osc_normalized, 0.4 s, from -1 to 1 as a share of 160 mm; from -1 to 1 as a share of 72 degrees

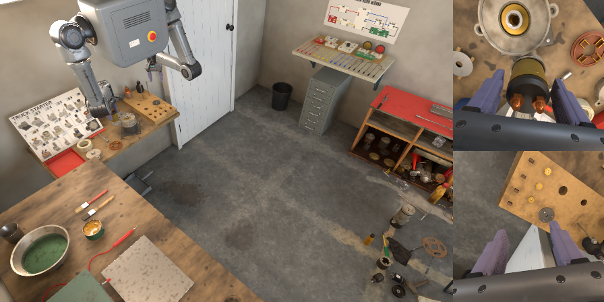R 250 -265 277, 0 0 -100, 77 64 0, 60. L 315 67 144, 0 0 -100, -52 85 0, 68. Base. Camera -1149 679 1266, 45 -54 -72, -76 -65 1

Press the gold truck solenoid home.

[0.000, 0.000, 0.000, 0.000, 0.000, 0.000, -0.27, 0.004, 0.004, 0.005, 0.000, 0.000, 0.000, 0.11, 0.000, 0.000, 0.000]
